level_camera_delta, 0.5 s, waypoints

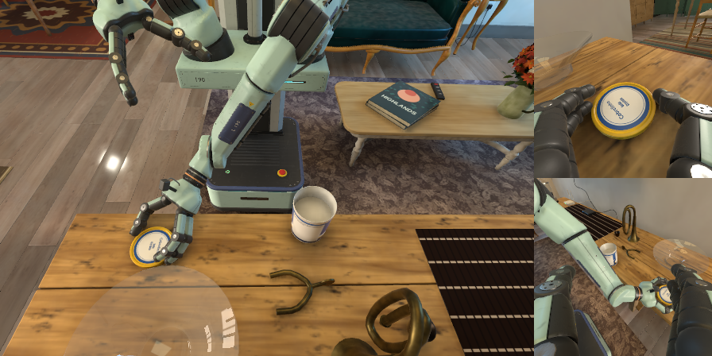R -200 298 510, 64 52 -57, -71 10 -70, 152, tips 0 -92 177, 15 90 178, -15 90 178. L -278 628 283, -53 41 -74, -78 10 61, 99, tips 0 61 177, 15 -55 179, -15 -65 178. Camera 653, 2 79 62, 100 -2 0

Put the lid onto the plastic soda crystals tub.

R500500500 L535442505500500500487t500498500i500497500m500505500
